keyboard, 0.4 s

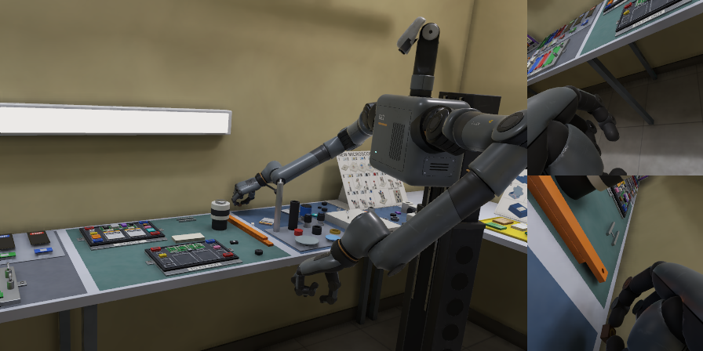R -70 547 1905, -34 87 35, -86 -14 -49, 2, tips 17 32 107, 25 56 109, 6 44 66, -13 41 58. L 151 489 948, -1 100 0, 93 1 -38, 16, tips 17 -24 108, 26 -69 109, 6 -44 75, -13 -40 66. Base. Camera 588, 2 21 98, 100 -8 0

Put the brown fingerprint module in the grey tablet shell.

R> a8 r16 s21 x2 middle 0 1 -2 ring 0 1 -1
